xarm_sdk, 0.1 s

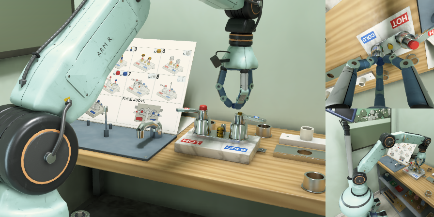R 558 -99 126, -2 0 -100, 74 67 -1, 16, tips 0 -14 146, 15 8 146, -14 8 146. Base. Camera -411 -476 387, 82 51 -26, 53 -85 1
arm.set_servo_cartesian([557.7, -98.7, 126.2, -179.3, -0.6, 132.2])
arm.set_gripper_position(94)
arm.move_thumb(0.0, -14.2, 146.3)
arm.move_index(14.8, 8.3, 146.3)
arm.move_middle(-14.3, 8.0, 146.0)
base.move(0.0, 0.0, 0.0)

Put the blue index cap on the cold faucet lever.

arm.set_servo_cartesian([560.9, -107.6, 125.2, -179.2, -0.2, 131.9])
arm.set_gripper_position(6)
arm.move_thumb(0.0, -7.4, 143.2)
arm.move_index(5.7, 3.0, 142.0)
arm.move_middle(-5.2, 2.6, 142.0)
base.move(-0.1, 0.0, 0.0)
